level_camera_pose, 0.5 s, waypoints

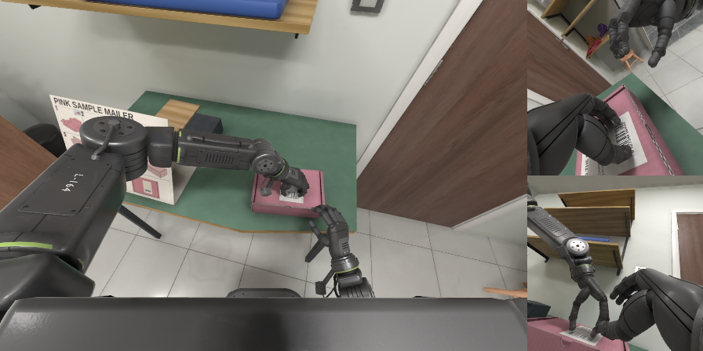R 137 522 213, -47 37 80, 15 -86 48, 34, tips 13 16 105, 18 63 105, 4 63 105, -10 63 102, -23 65 91. L 92 569 312, 0 100 0, -100 0 -4, 34, tips 13 -16 105, 18 -63 105, 3 -63 105, -10 -63 102, -23 -65 92. Base. Head 0 56. Camera 1437, 0 83 56, 100 0 0
R534630303453537580515414548034t500500500i500500500m500500500r500500500l500500500 L523642328500600500400500496034t500500500i500500500m500500500r500500500l500500500 B500500500 E500500

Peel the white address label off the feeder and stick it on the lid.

R534631304453537580515414549035t500499500 L520638327500600500400500497034m500499501
